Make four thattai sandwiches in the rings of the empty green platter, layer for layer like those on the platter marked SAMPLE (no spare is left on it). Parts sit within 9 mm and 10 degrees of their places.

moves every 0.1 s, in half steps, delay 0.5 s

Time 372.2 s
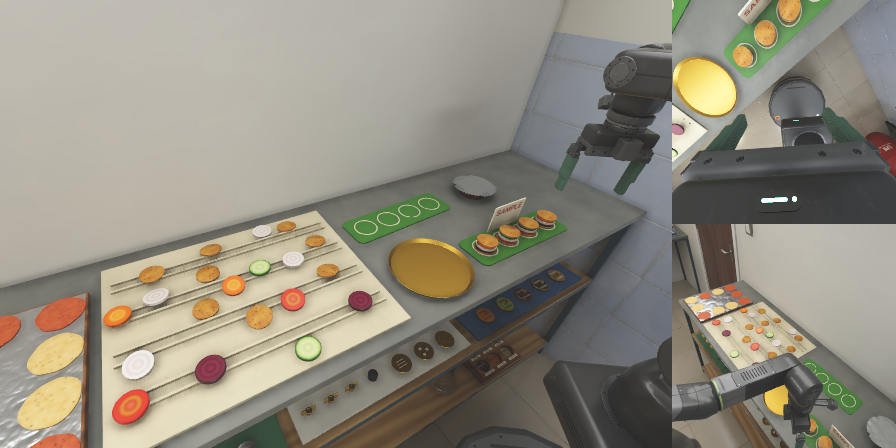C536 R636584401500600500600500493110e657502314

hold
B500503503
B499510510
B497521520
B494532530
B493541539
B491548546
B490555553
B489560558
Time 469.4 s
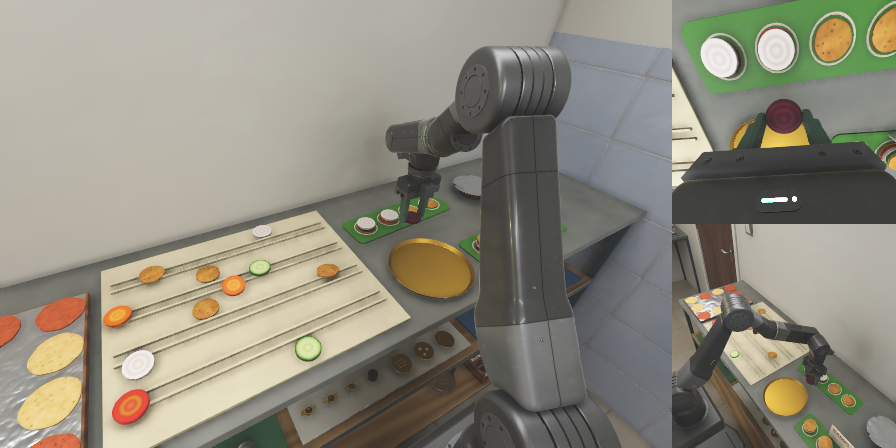C536 R561632443500600499587501550053e559529364

R544518576
R536520561
R525520545
R516516526
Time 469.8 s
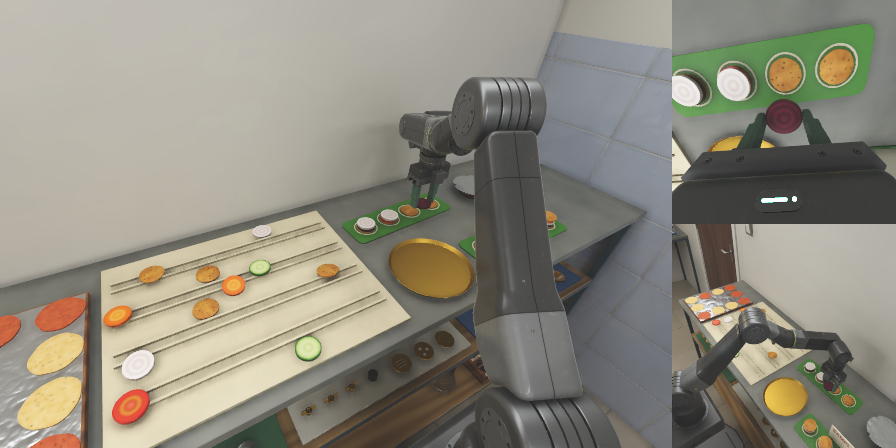C536 R572633462500600499587501550053e564543377

R508510513
hold
hold
R500498498
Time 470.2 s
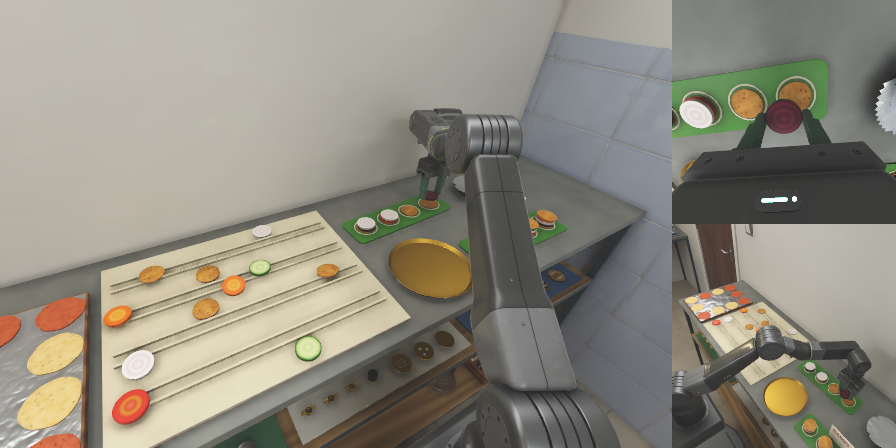C536 R581637477500600499587501550053e568560389

hold
hold
R499506496
R499514494
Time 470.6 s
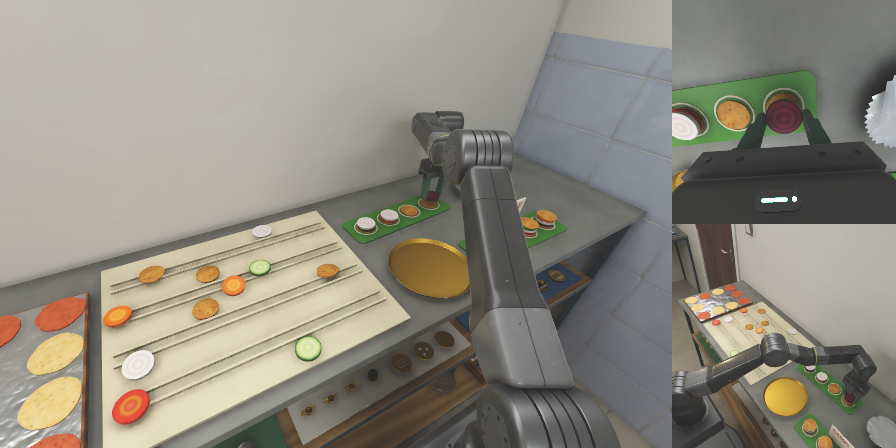C536 R582639480500600500587500550053e568563390

R499520496
R499518496
R500514498
R500508498500500500514
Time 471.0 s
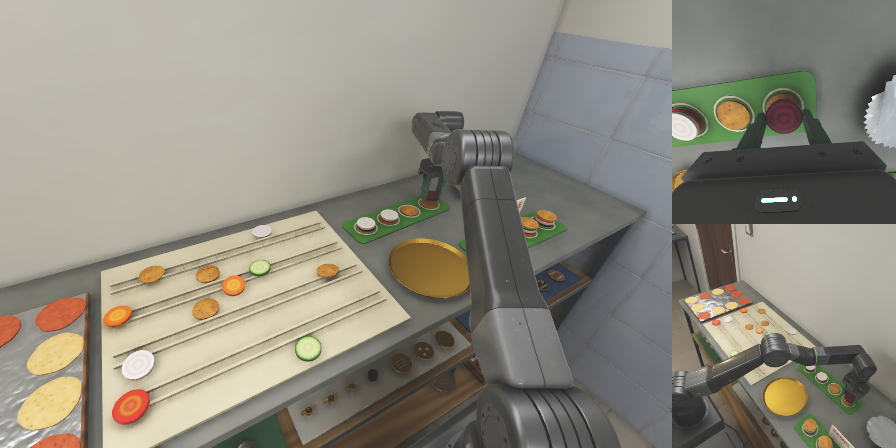C536 R583639480500600500587500550053e568563390

hold
hold
hold
hold
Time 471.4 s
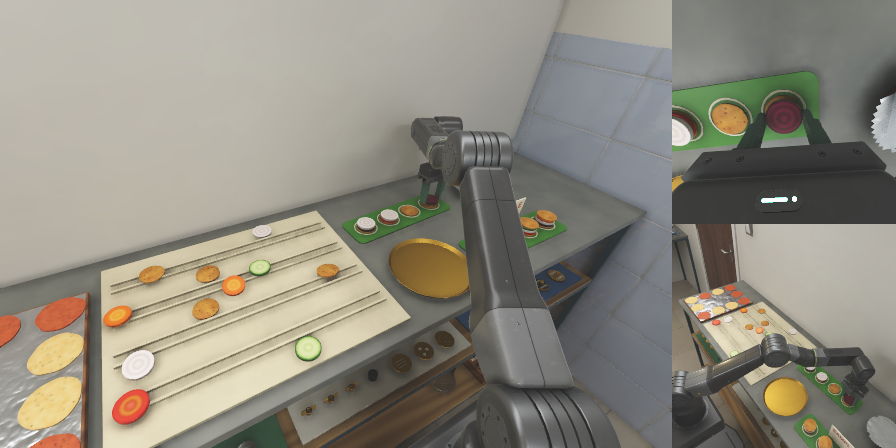C536 R583644480500600500587500550053e568564391

hold
hold
R497498496
R497498494
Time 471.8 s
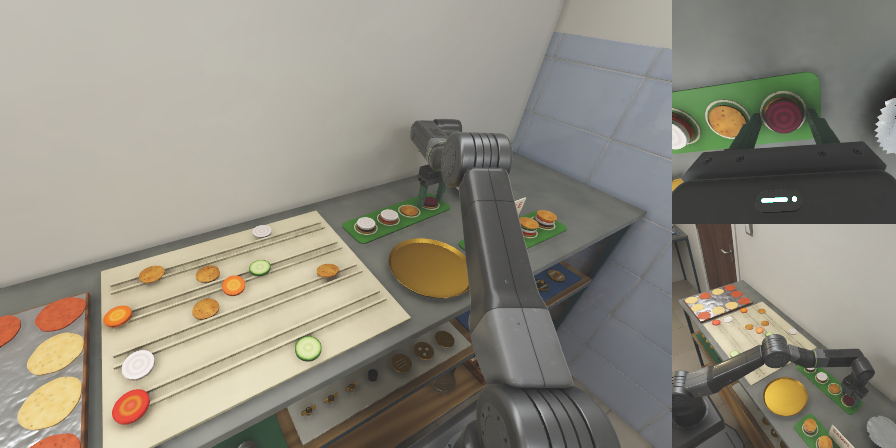C536 R583645480500600500587500550067e568564391

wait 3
R500488498
R497478496
R490462489
R480450477
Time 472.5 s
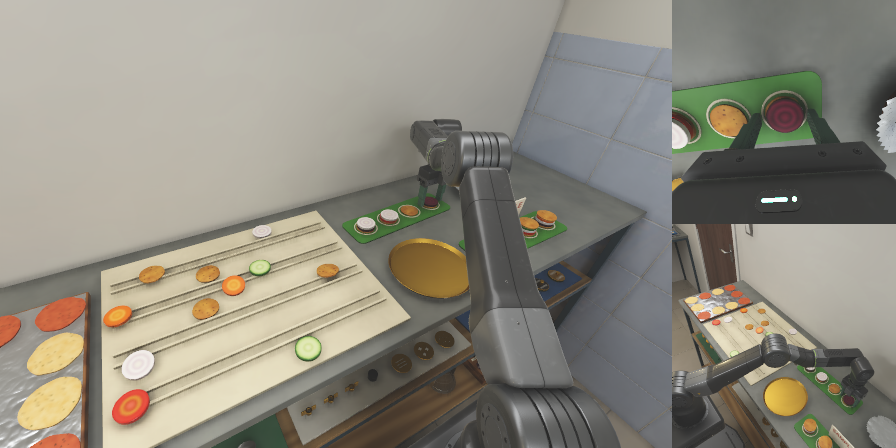C536 R582645480500600500587500550067e568564391

R461450457
R444460438
R432472426
R427484422
R425492421
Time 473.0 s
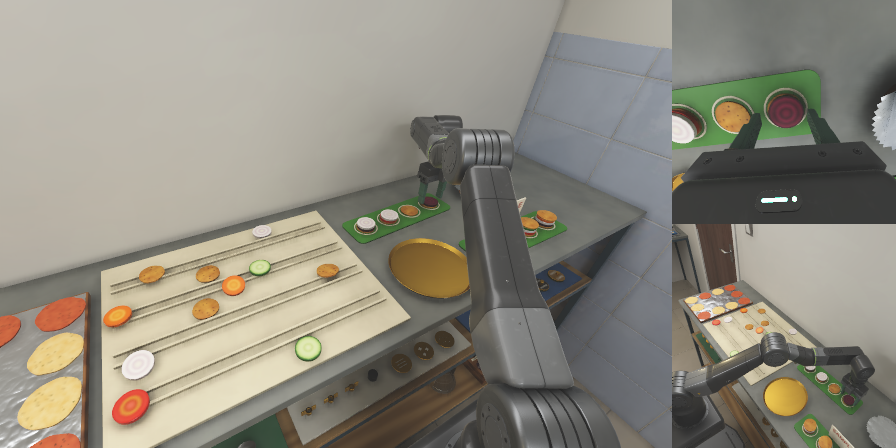C536 R581639478500600500587500550067e567558388

R425496421
R427498420
R427498420
R425498421
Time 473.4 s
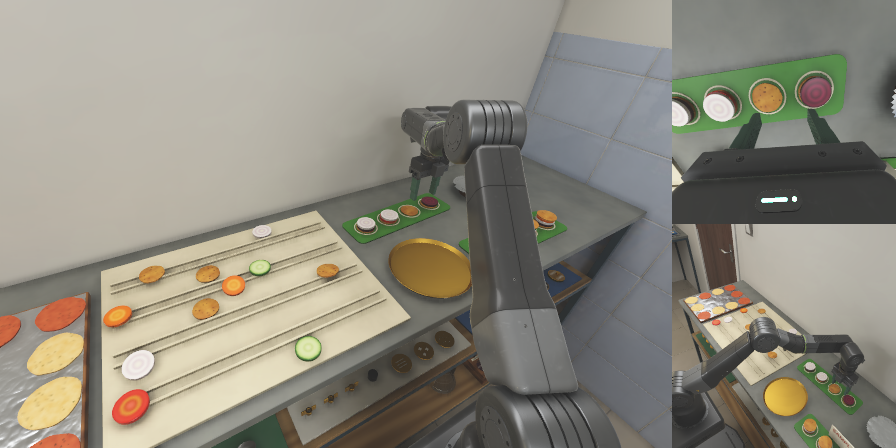C536 R568632465500600500587500550067e560541376

R425498421
R427498420
R427498420
R425498423
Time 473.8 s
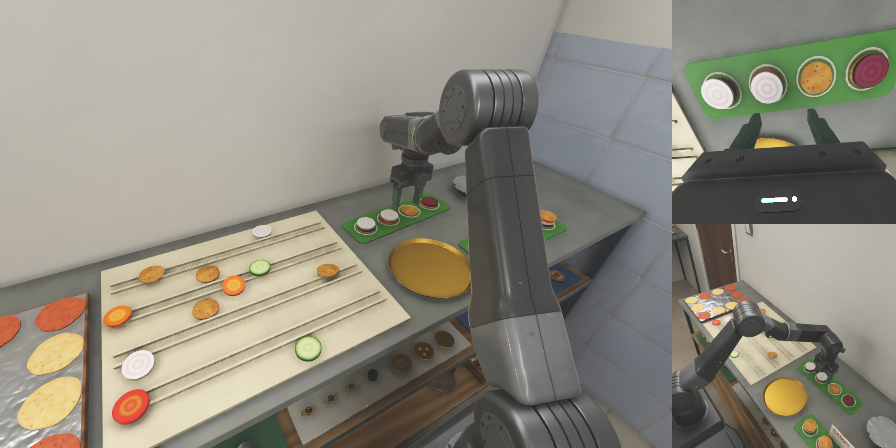C536 R552632448500600500587500550067e553530363

R425498423
R427498420
R427498420
R427498422
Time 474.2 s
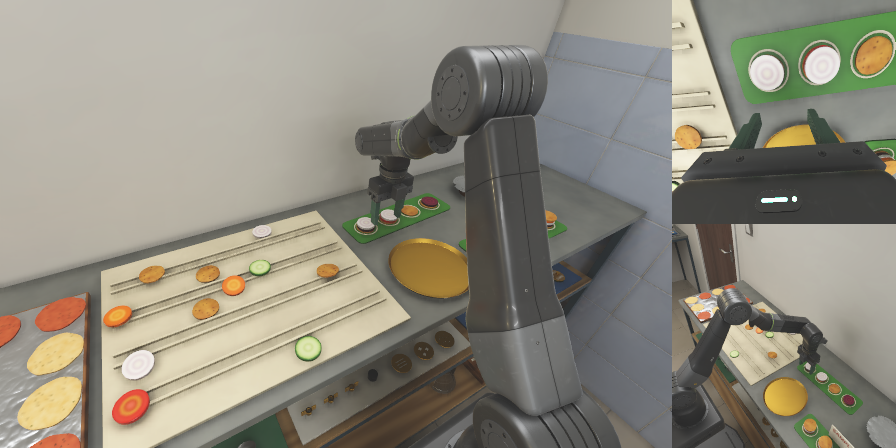C536 R536631431500600500587500550067e547522352

R427498422
R427498422
R427498420
R427500420
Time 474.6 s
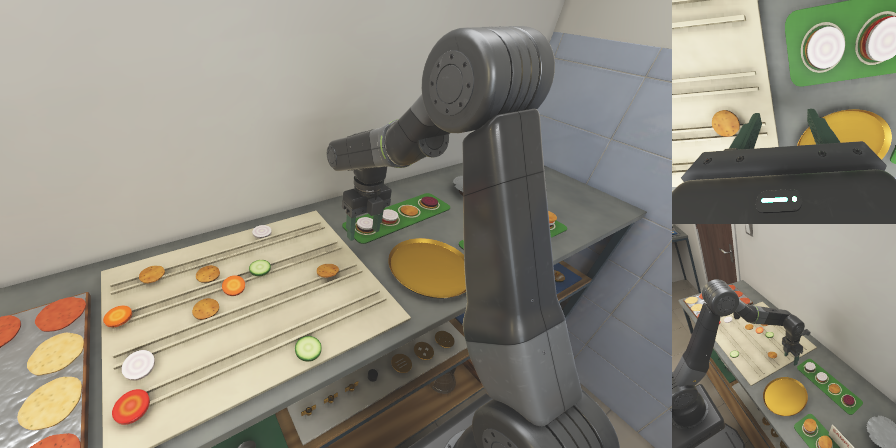C536 R520631414500600500587500550067e541518341

R427500422
R427498422
R427498422
R429498422
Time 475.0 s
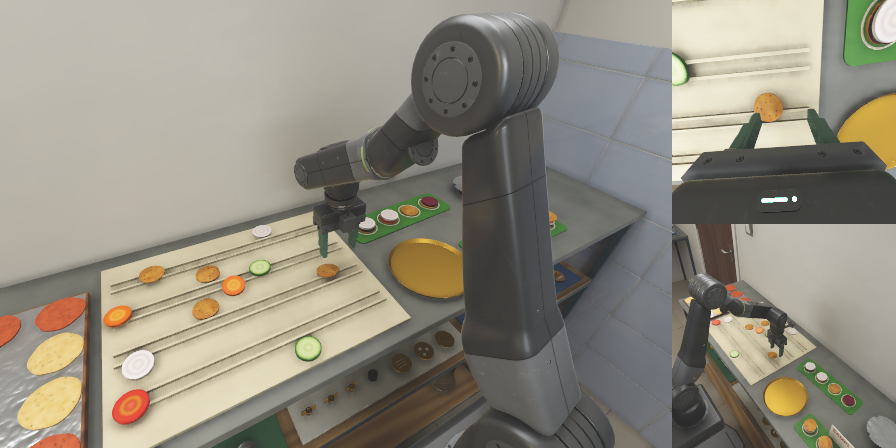C536 R504631397500600500587500550067e536515331

R429498422
R429498422
R427500422
R427500422
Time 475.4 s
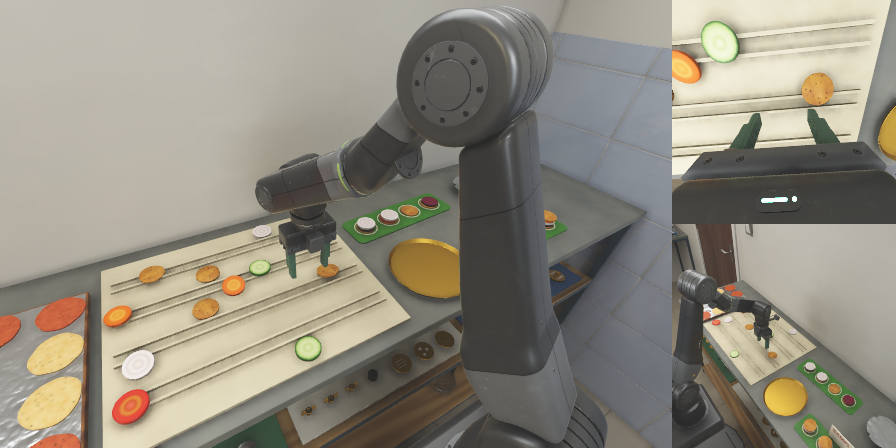C536 R487631380500600500587500550067e531514323

R427498422
R429498422
R429498422
R429500422
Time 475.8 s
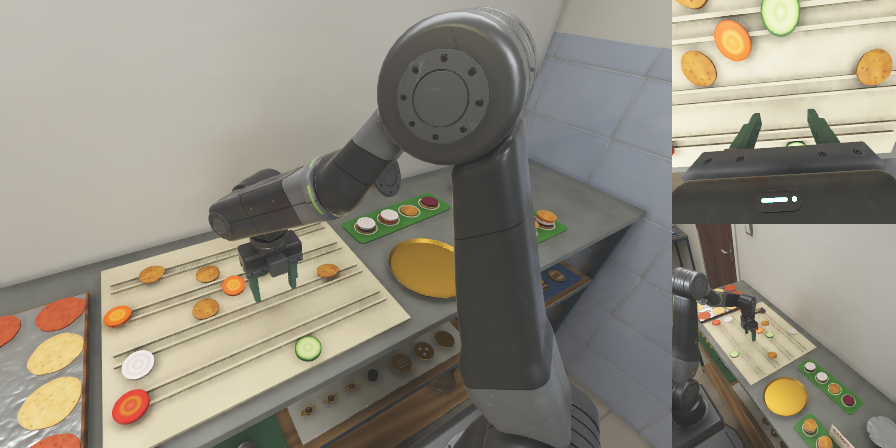C536 R471631363501600500587500550067e525515315

R430502424
R430502424
R430504424
R432510428
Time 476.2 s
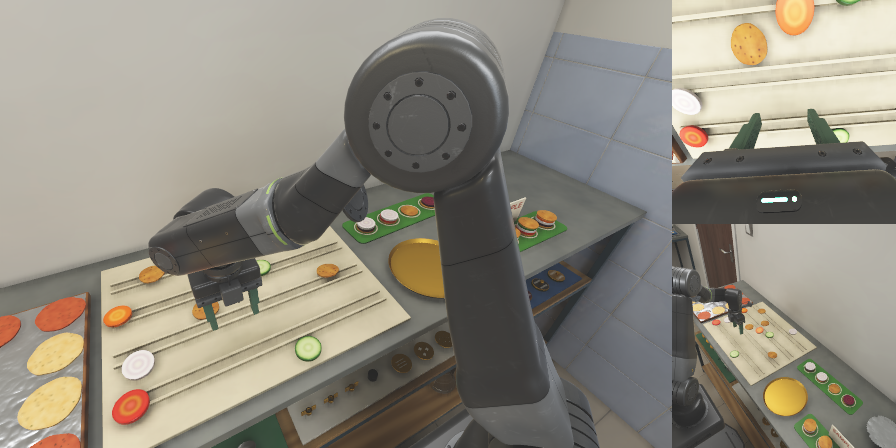C536 R455631345501600500587499550067e518517308

R437514433
R451518445
R465518459
R478514475
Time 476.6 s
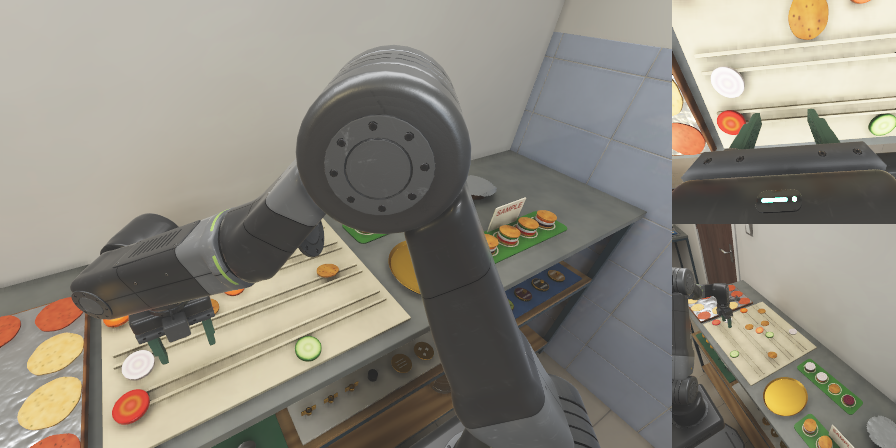C536 R441632331500600500587500550067e511520303

R488508488
R497502496
hold
hold
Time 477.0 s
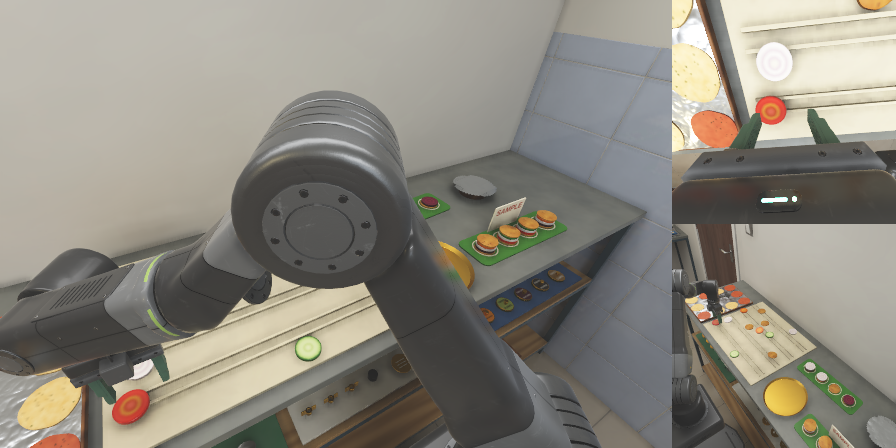C536 R426636315500600500587500550067e501527295

hold
hold
R504500501
R505500503
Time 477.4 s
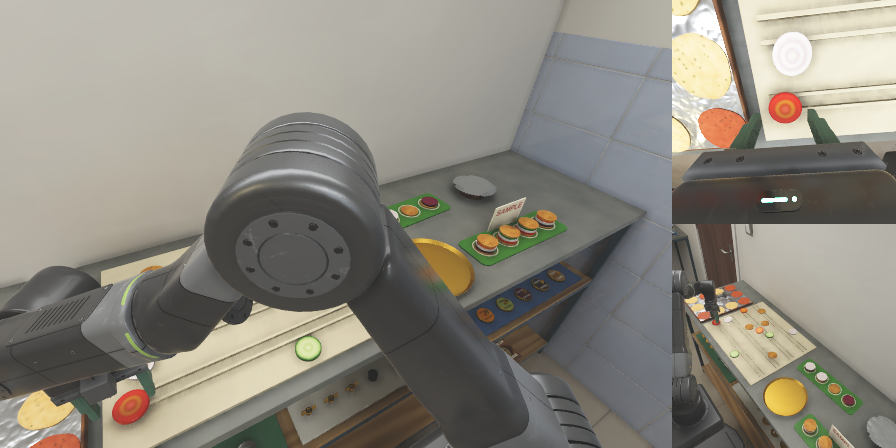C536 R424638312500600500587500550067e500528295

hold
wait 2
R502514502
R504530501
R504528501
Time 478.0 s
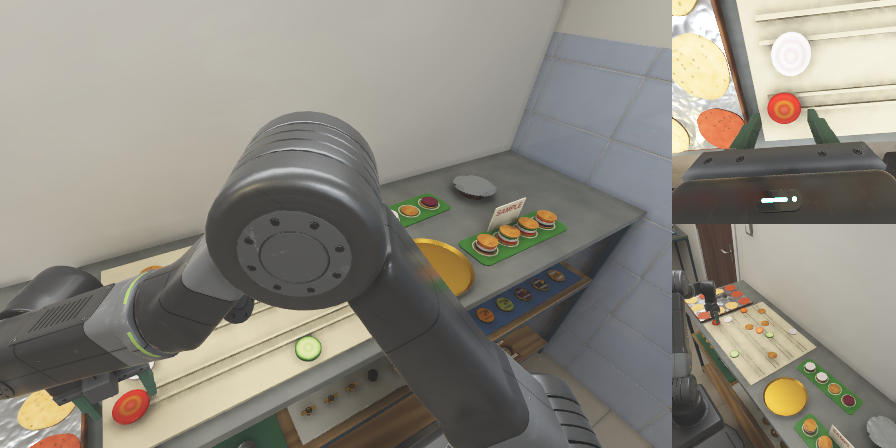C536 R424638313500600500587500550067e500528295

R502514502500500500489
R502506502
R502504500
hold
hold
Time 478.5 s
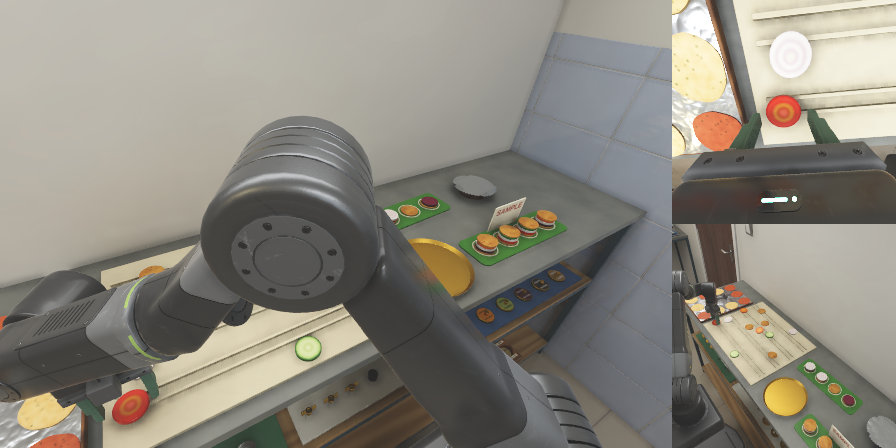C536 R424642313500600500587500550067e498530295

hold
hold
hold
hold
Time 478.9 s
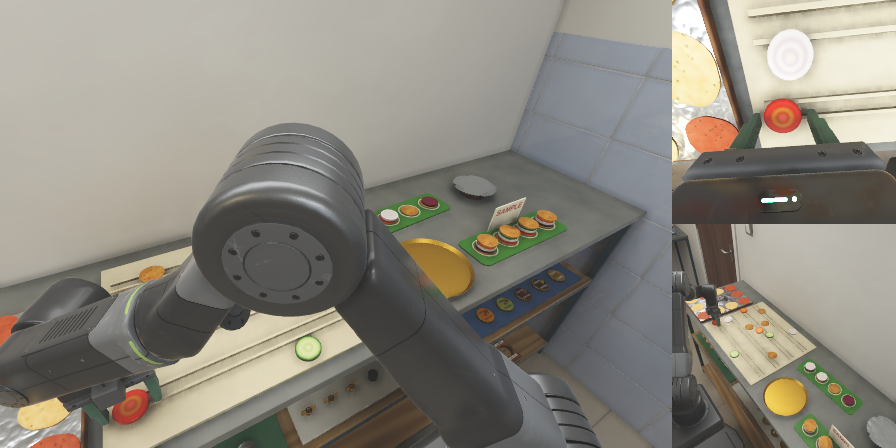C536 R424644313500600500587500550057e497531295

R502498500500500500497
hold
hold
hold
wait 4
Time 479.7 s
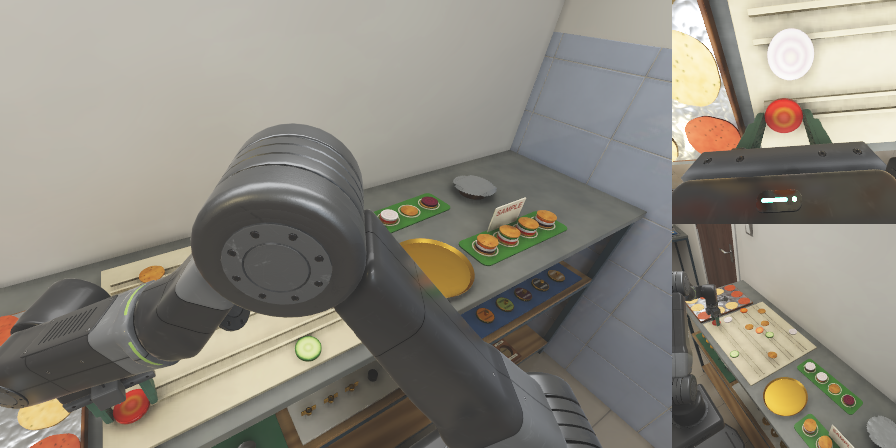C536 R424644313500600500587500550053e497531295

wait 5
R502494500
R502488500
R502478500
R502474500
R502476500
R502480500
hold
hold
